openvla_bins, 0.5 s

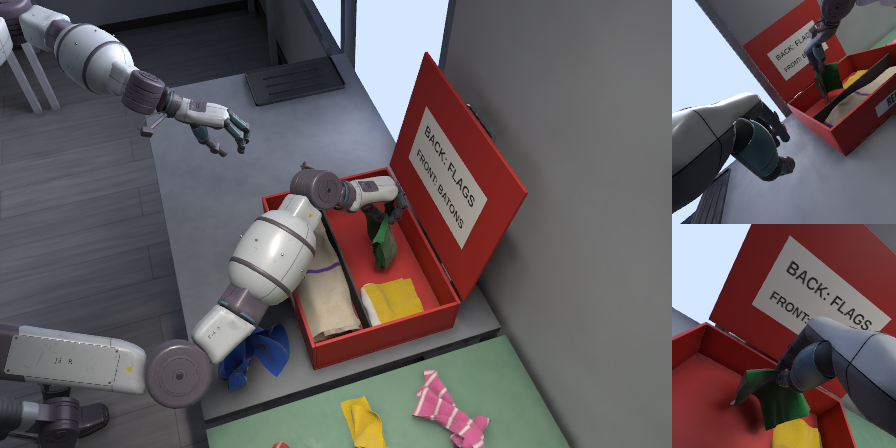R 117 -21 1390, 28 52 81, 90 -43 -3, 0, tips 20 49 154, 30 67 156, 6 65 155. L -269 -195 1504, 34 57 75, -94 25 24, 29, tips 21 -33 153, 30 -83 155, 6 -83 154. Base. Camera 1254, 0 -63 -78

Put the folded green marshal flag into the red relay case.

78 148 124 115 102 148 0 128 128 128 128 128 128 128 128 128 128 128 128 128 128 128 63 128 128 128 128 128 128 128 128 128 128 128 128
